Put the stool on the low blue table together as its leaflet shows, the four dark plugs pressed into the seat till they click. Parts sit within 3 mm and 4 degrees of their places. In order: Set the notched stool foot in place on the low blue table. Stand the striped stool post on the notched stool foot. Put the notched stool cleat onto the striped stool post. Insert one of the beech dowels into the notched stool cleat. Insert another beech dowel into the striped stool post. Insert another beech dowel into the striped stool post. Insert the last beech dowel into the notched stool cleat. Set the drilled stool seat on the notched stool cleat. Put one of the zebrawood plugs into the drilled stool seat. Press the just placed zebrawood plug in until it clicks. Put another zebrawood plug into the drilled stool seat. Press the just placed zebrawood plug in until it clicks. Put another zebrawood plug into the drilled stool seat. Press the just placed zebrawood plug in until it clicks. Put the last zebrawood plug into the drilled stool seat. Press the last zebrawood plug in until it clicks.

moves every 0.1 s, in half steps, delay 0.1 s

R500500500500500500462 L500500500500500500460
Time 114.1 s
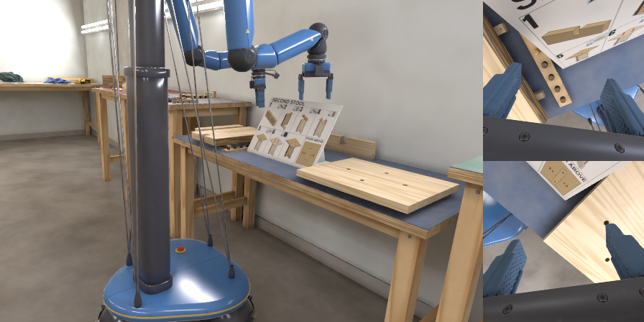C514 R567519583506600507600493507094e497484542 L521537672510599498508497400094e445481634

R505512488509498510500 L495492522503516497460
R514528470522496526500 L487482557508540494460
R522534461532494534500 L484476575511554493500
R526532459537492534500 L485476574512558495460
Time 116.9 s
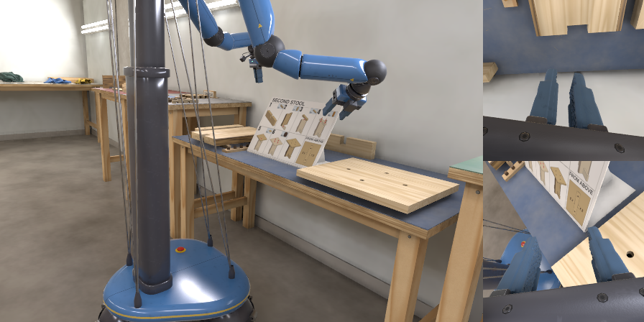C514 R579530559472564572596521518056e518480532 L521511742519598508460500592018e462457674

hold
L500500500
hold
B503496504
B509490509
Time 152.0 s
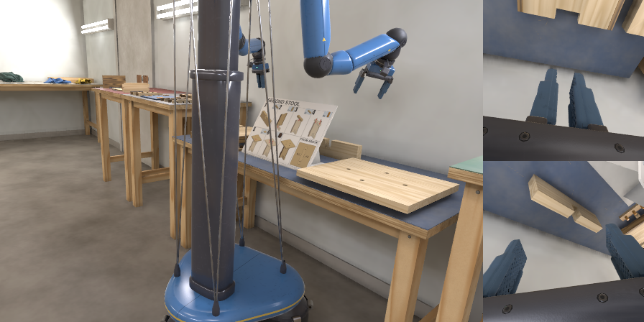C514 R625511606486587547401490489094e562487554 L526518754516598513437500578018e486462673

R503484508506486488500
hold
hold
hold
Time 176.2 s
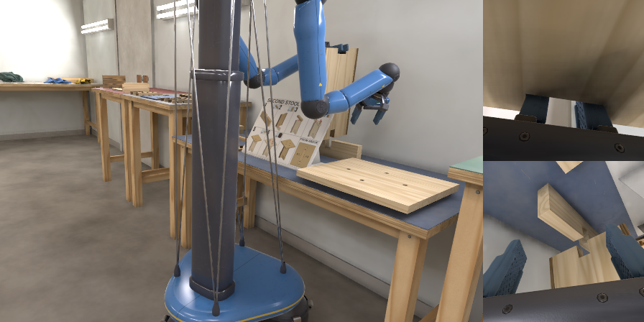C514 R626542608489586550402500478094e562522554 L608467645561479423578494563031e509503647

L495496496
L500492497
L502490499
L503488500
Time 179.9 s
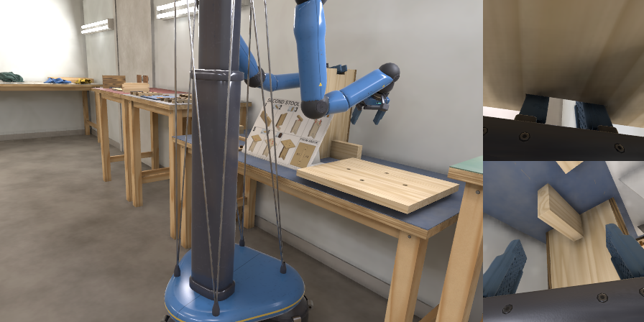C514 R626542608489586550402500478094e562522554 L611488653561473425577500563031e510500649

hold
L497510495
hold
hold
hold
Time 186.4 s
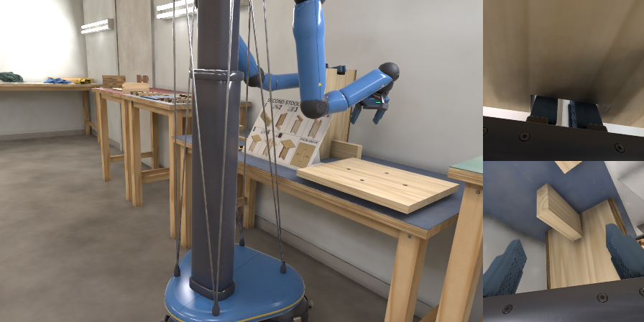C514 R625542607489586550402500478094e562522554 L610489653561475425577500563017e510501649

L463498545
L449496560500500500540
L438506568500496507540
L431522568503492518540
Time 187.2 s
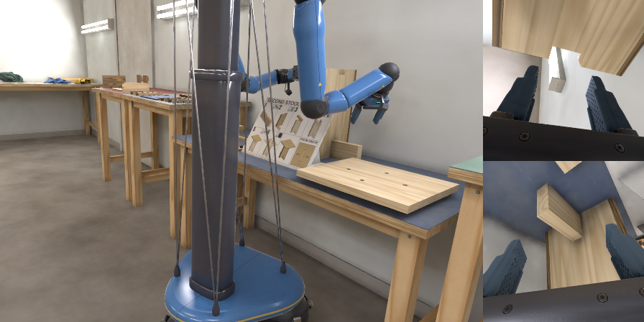C514 R625542608489586550402500478094e562522554 L580498679576495435564516575068e490510652

L397544545506476533500
L398544542505474535500
L397544541505472535500
L394544537507470534500
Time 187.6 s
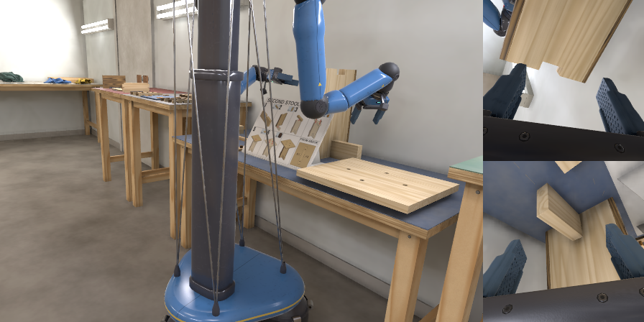C514 R625542607489586550402500478094e562522554 L557508689586519453542528587083e476516645

L393546539506466533500
R502498499500502500500 L393546539504464534500
R521482481500522497500 L392548537502464535500
R546462461503546493500 L392548537501462533500
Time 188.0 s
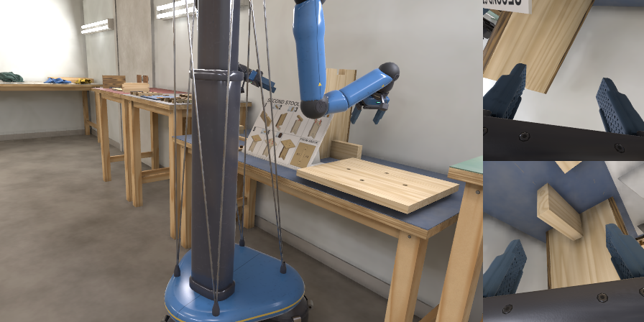C514 R627541606493586551401501485094e561522554 L532518697587543478508531595083e467520636

R557450448503558493500 L390548535501460533500
R557446443504560495500 L388548535501458533500
R556446441505560494500 L385548532500458532500
R557446443505560494500 L384548530497458531500
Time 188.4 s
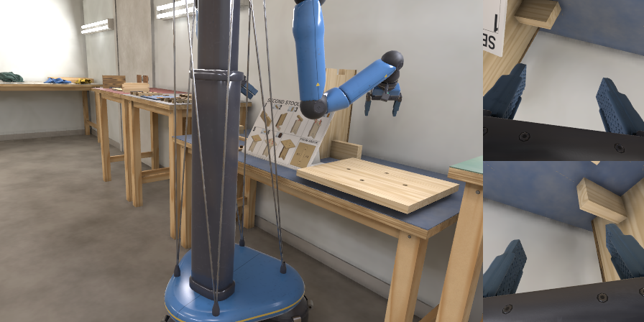C514 R640529593521584550405505531094e561522552 L507528705577563505471529591083e462521628

R559448441504560495500 L384548525497458531500
R558448440504560495500 L383548521496460529500
R560448439505560494500 L381546515496460529500
R560450439505560494500 L379544509496460529500
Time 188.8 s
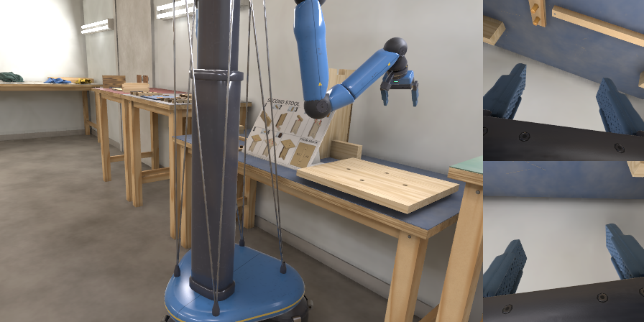C514 R653517580545581538429506570094e566521552 L481539709557579524438522575083e461522622

R560450439505560494500 L377542503496460529500
R557452438505560494500 L377542496495462531500
R555450435507560493500 L377542488493464532500
R551450437509558491500 L381538483495466531500
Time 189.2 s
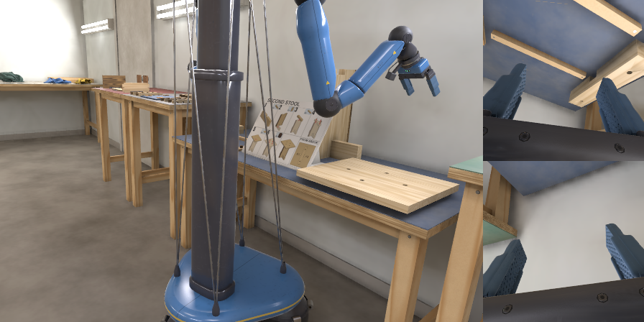C514 R666506566562577517469504595094e575519552 L453548708529590533415508553083e461522617

R532466458505538494500 L420526487495478521500
R511488485502514496500 L471510496497492510500
hold
L500500503501500502500
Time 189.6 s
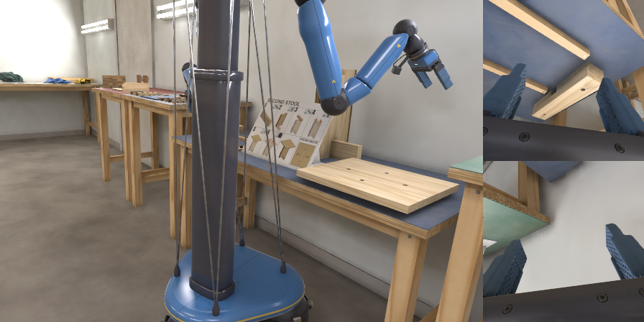C514 R670502561566574508486502599094e578518552 L443551706518593534410501544083e462523616

L500500500
hold
L500500500
hold
hold
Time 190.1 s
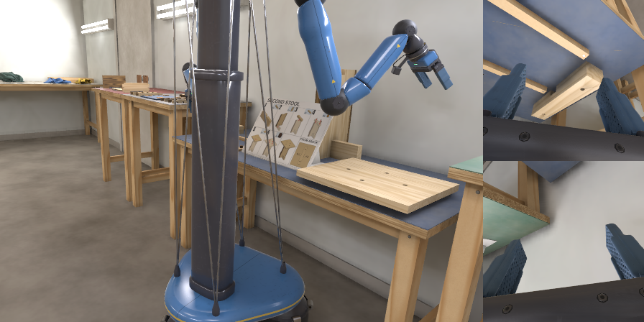C514 R670502561566574508486502599094e578518552 L443551706517592534410501544083e462523616

L501500502
L501500502
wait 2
B500501499
B499507493
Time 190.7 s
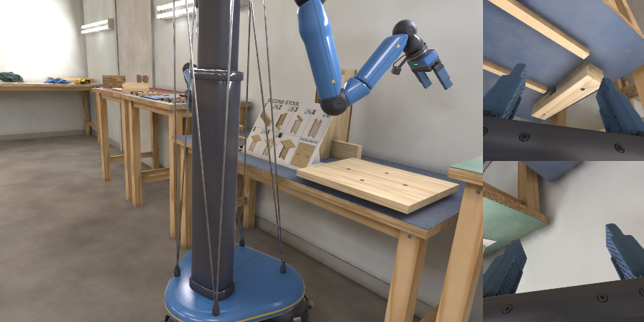C514 R670502561566574508486502599094e578518552 L443551706517592534410501544083e462523616

B498516483
R496496501 L497502502 B497526474
B496534466
B496541459
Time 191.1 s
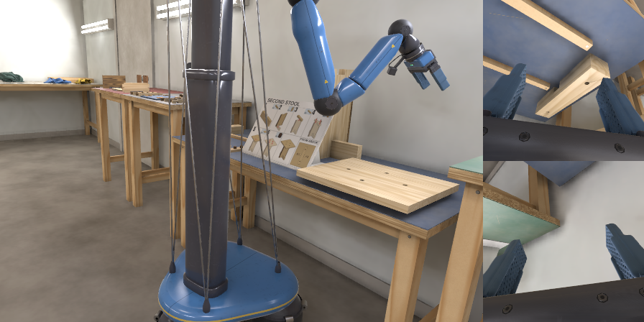C514 R661502552567574503493502600094e568518551 L445551715520592533414500551083e456523624

B496546453
B495549449
B495551447
B495551448
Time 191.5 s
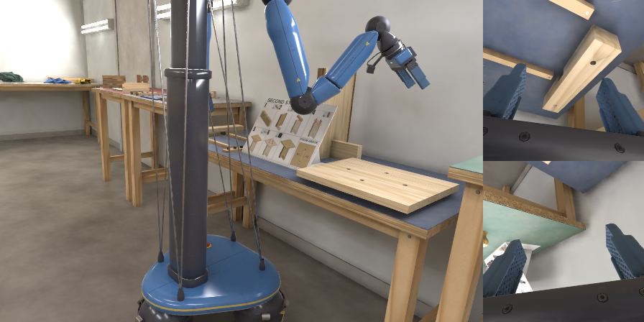C514 R638502539567574493509502600094e546518552 L450551733525592529423501563083e447523641

B496550449
B496546452
B496541458
B496533465
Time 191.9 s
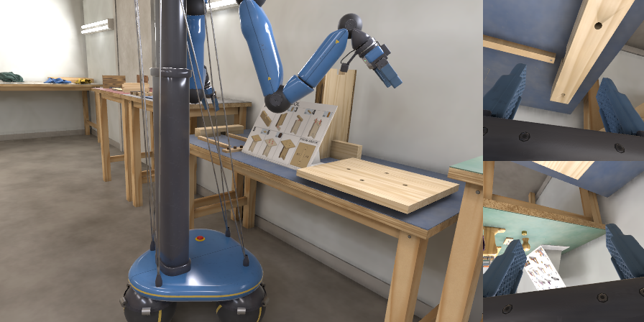C514 R614501530565574483523502597094e526518555 L457552749529592525433501574083e441523658

B497525473
B498517482
B499508492
hold
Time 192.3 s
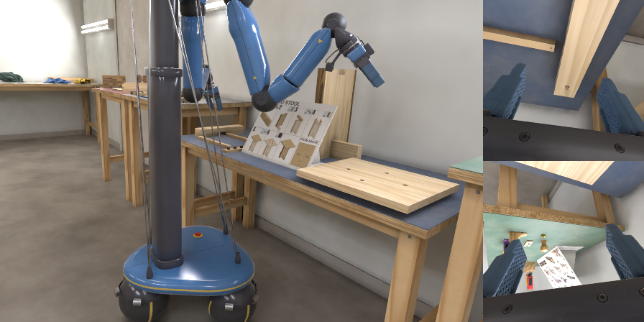C514 R605502527564574479529502596094e518518558 L461552755530592523437501578083e440523665

hold
hold
hold
hold
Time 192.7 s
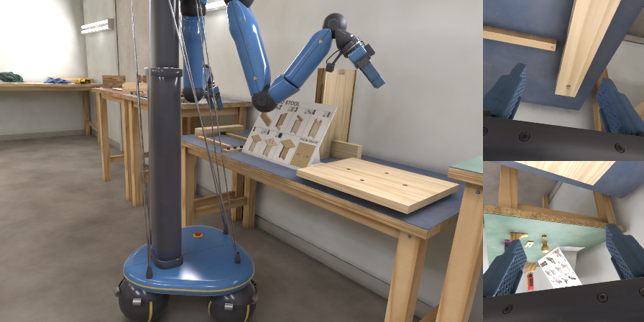C514 R606502526564574480529502596094e519518557 L462551754530592524437500578083e440523665

hold
hold
hold
hold
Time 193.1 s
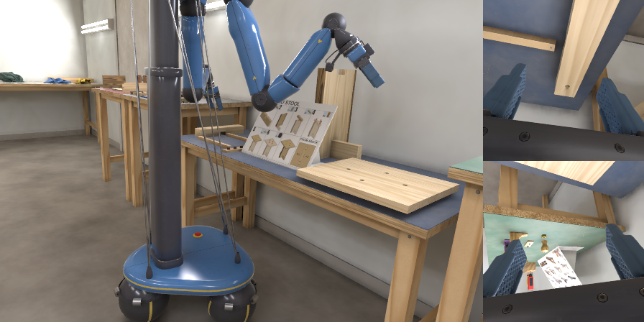C514 R605502526564574479529502596094e518518558 L461551754530592524437501578083e440523665

R500506500e500508500 L500506500e500508500
R500522500e500522500 L500522500e500522500
R499538502e497536501 L500538500e500536500
R500546500e495542501 L500548500e499540497
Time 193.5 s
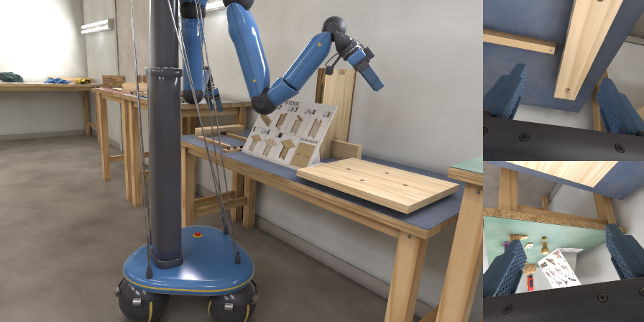C514 R605507526564574480529502596094e518522558 L461556754530592524437501578083e440527665

R500550500e494542503 L500550500e499540497
R500542500e497540501 L500542500e500540500
R500538500e500540500 L498538499e500540500
R500532500e505538499 L500532500e501540503
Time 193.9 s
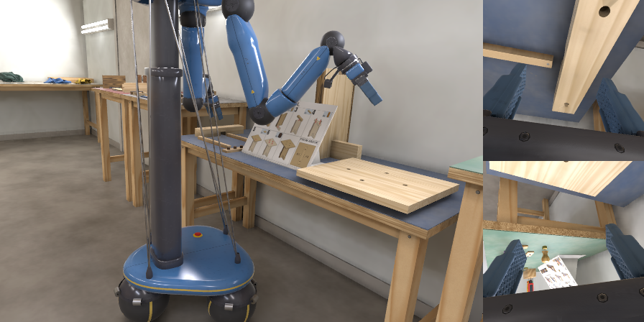C514 R605517526564574479529502596094e517532558 L461567754530592524437501578083e440536664

R500518500e509528496 L500518500e500532504
hold
hold
R498500499
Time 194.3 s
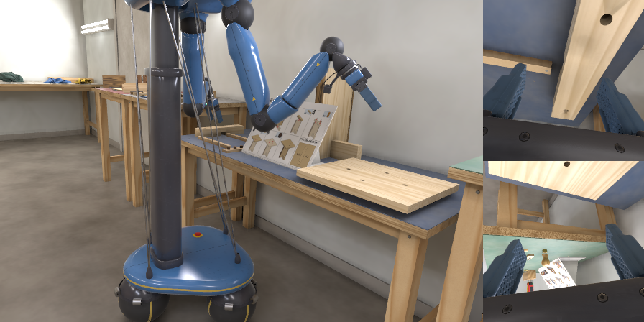C514 R606519526564574479529502596094e519535558 L461569754530592524437501578083e440540665

hold
hold
L494512510
L485530526
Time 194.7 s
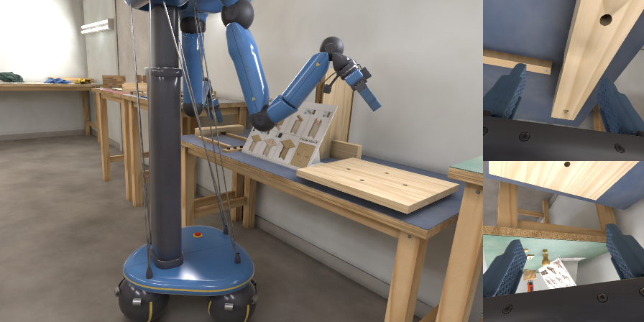C514 R605519526564574479529502596094e518535558 L461570755530592524437501578083e440540665

L485540533
L491544527
L498544520502500501500
L503544515
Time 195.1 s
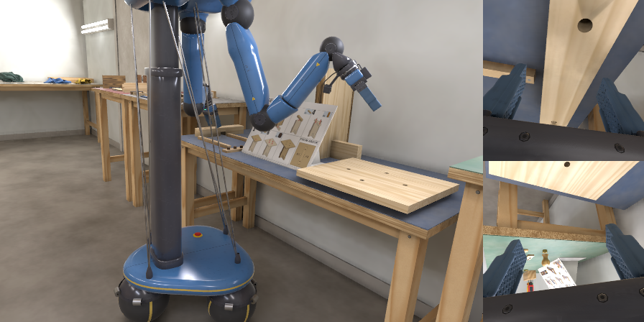C514 R605519526564574479529502596094e518535558 L459579761530592524437500578083e440540669

L504532509
hold
hold
L498500499500500500464
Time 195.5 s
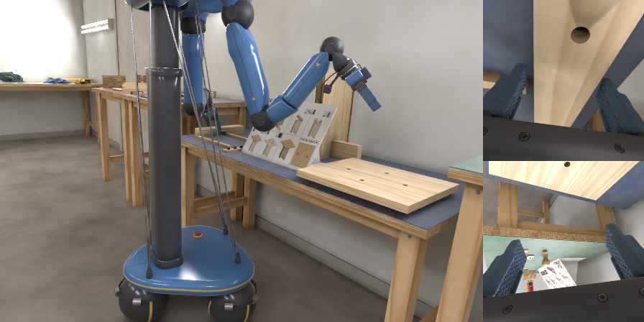C514 R605519526564574479529502596094e518535558 L459584763530592524437500578083e440540669

hold
L501500498
hold
L500500500
hold
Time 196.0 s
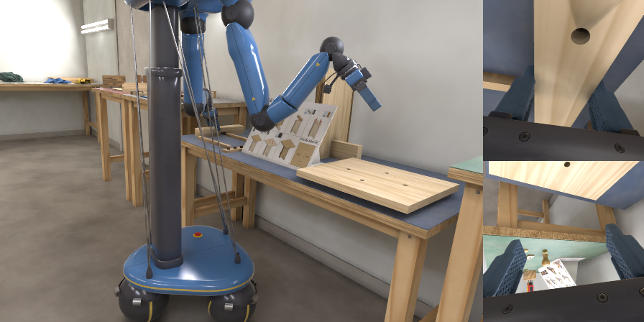C514 R605519526564574479529502596094e518535558 L459584762530592524437500578060e440540669

hold
L501486498
L505466496
L515446486
L527438465
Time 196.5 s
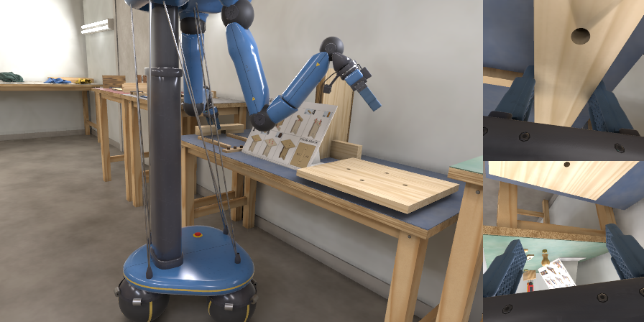C514 R605519527564574479529502596094e518535558 L461578761529593523437500578060e440540669

L524452466
L512476484502500497500
hold
hold
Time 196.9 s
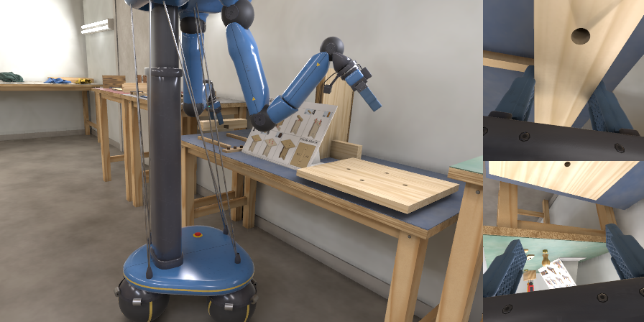C514 R605519526564574479529502596094e518535557 L464572756529593524437500578060e440540666

hold
R499498497 L500492500
R499490497e500490500 L501484498504500498500e499490497
R501480498e500478500 L501472498e499478497
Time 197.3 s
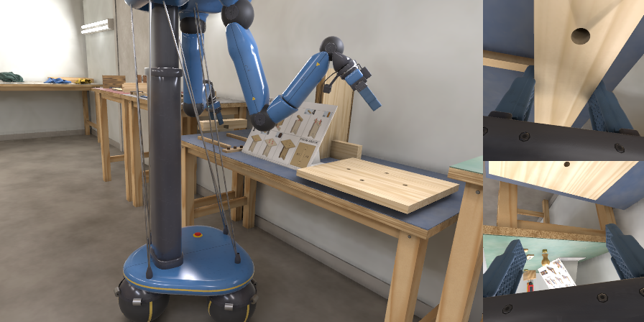C514 R605518526564574479529502596094e519534557 L464571756530592524437500578060e440539666

R500470500e499468502 L500464500e500468500
R498460499e500462500 L498456499e500462500
R498450499e505456499 L498448499e499458502
R499450497e506456497 L500446500e501458503
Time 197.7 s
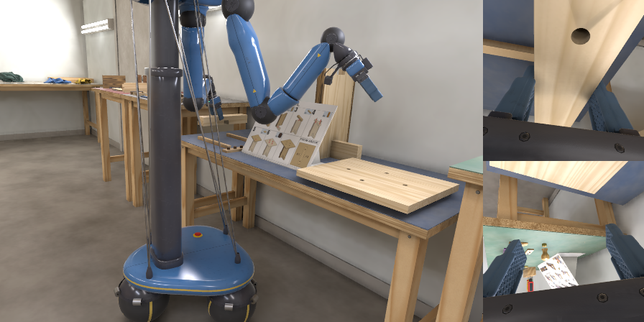C514 R605509527564574479529502596094e519526557 L464563756530592524437500578060e440531666

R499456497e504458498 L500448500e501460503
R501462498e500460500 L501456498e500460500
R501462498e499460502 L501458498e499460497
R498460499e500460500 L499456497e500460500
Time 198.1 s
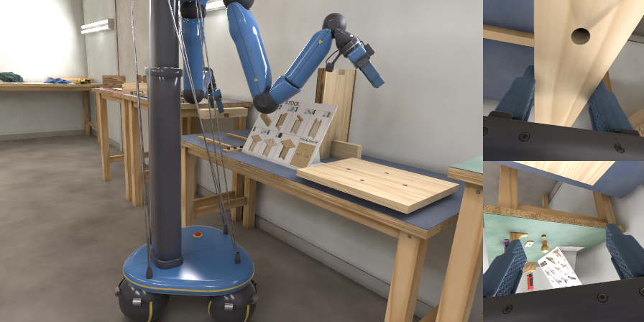C514 R606500526564574479529502596094e520517557 L464553757530592524437500578060e440522666

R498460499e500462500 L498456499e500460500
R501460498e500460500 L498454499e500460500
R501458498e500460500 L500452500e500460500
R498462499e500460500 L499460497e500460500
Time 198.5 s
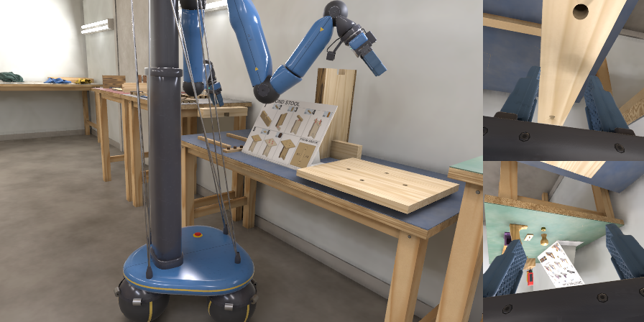C514 R605491526564574479529502596094e520508557 L464543757530592525437500578047e440513666

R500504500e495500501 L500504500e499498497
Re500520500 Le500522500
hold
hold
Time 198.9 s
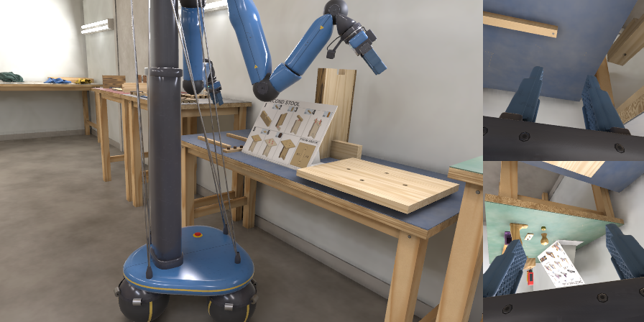C514 R605491526564574479529502596094e520509557 L464544757531592525437500578047e440514666

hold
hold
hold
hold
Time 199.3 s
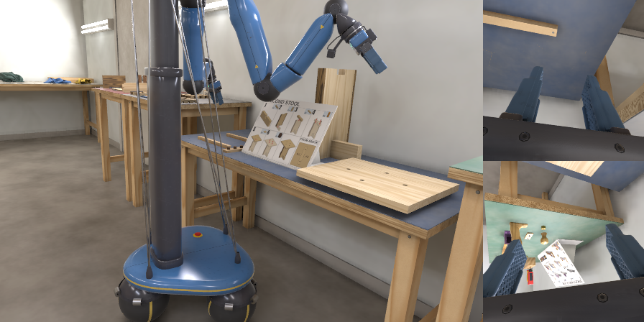C514 R605491526564574479529502596094e520508557 L464544757531592525437500578047e440514666

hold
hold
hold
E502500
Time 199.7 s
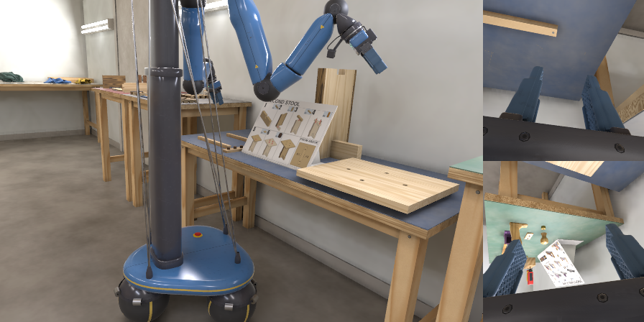C514 R606491526564574479529502596094e520508557 L464544757530592525437500578047e440514666

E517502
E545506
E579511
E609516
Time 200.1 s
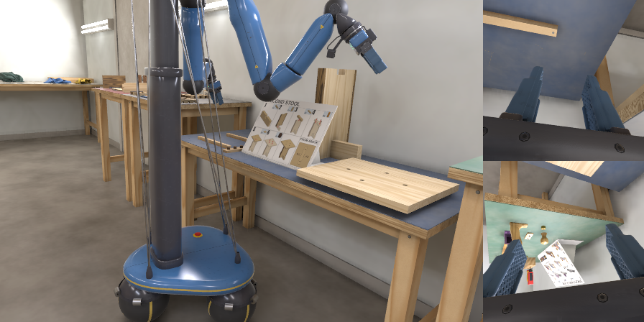C514 R605491526564574479529502596094e520508557 L464544757530592525437500578047e440514666

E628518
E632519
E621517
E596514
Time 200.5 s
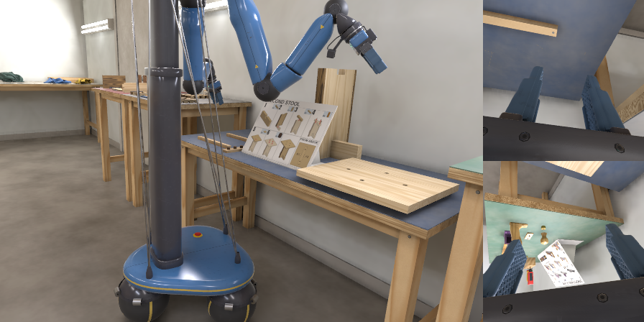C514 R606491526564574479529502596094e520508557 L464544757530592525437500578047e440514666

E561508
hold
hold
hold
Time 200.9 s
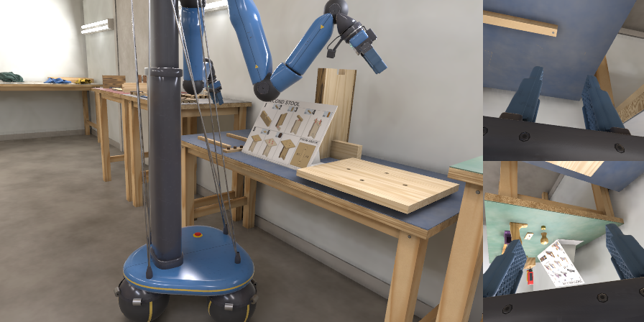C514 R606491526564574479529502596094e520508557 L464544757530592525437500578047e440514666

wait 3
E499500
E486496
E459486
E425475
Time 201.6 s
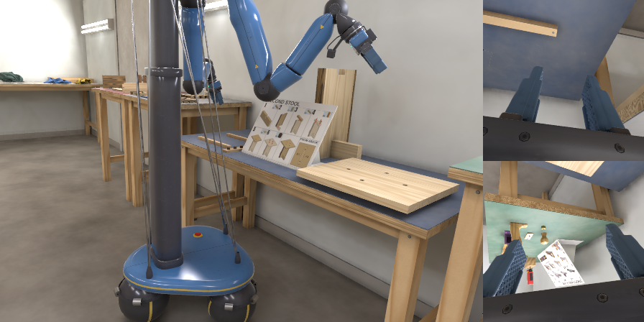C514 R606491526564574479529502596094e520508557 L464544757530592525437500578047e440514666

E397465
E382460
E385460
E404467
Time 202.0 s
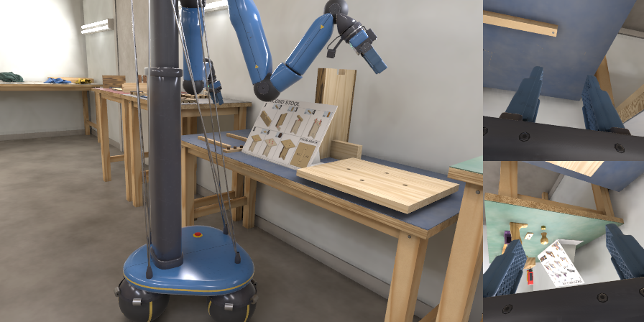C514 R606491526564574479529502596094e520508557 L464544757530592525437500578047e440514666

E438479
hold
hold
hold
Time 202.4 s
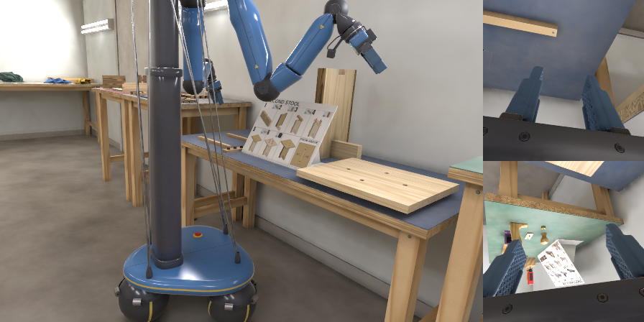C514 R605491526564574479529502596094e520508557 L464544757530592525437500578047e440514666

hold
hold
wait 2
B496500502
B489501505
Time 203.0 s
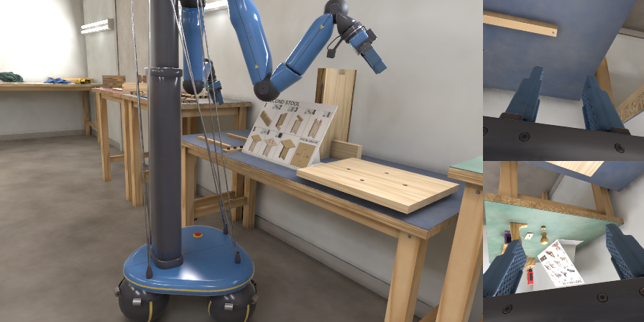C514 R606491526564574480528502596094e520508557 L464544757530592525437500578047e439514666

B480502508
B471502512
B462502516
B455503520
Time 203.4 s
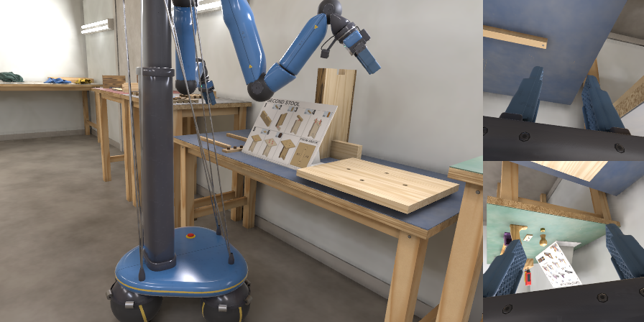C514 R597491527564574482525502597094e510508554 L447544752529592526434500575047e426514660

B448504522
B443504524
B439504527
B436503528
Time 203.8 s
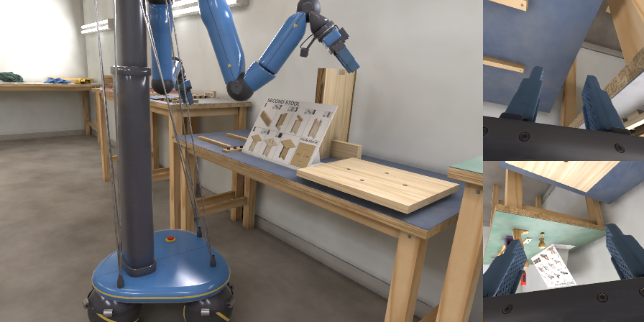C514 R580491528566574487518502598094e491508548 L413544740527592528429500570047e399514648

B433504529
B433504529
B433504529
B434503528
